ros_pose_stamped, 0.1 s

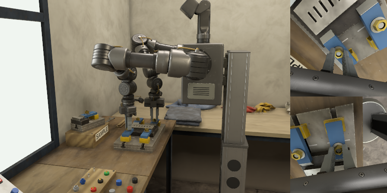R 317 -99 97, 1 0 -100, -100 -6 -1, 18. L 417 81 96, 1 0 -100, -63 77 -1, 18. Base. Camera -6 1362 542, 24 -95 -21, -97 -25 -1
right_pose: {position: {x: 0.3170, y: -0.0993, z: 0.0967}, orientation: {x: -0.729, y: 0.685, z: -0.001, w: 0.003}}
right_gripper: {position: 0.0179}
left_pose: {position: {x: 0.4171, y: 0.0810, z: 0.0962}, orientation: {x: -0.337, y: 0.942, z: -0.002, w: 0.005}}
left_gripper: {position: 0.0179}
base: {forward: 0.0000, left: 0.0000, turn_left: 0.000}

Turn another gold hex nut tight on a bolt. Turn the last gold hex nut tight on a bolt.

right_pose: {position: {x: 0.3173, y: -0.0995, z: 0.0966}, orientation: {x: -0.725, y: 0.689, z: -0.001, w: 0.003}}
right_gripper: {position: 0.0000}
left_pose: {position: {x: 0.4170, y: 0.0810, z: 0.0962}, orientation: {x: -0.332, y: 0.943, z: -0.002, w: 0.004}}
left_gripper: {position: 0.0000}
